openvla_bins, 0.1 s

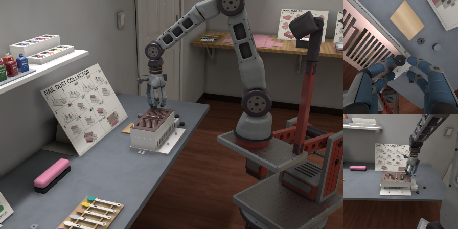R -71 -50 1679, 1 92 40, -46 -36 81, 28, tips 18 -22 147, 18 23 147, -18 21 146, -18 -21 146. Base. Camera 1530, 0 -92 -40

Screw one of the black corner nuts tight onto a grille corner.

126 127 130 127 87 111 57 128 128 128 128 128 128 128 128 128 128 128 128 128 128 128
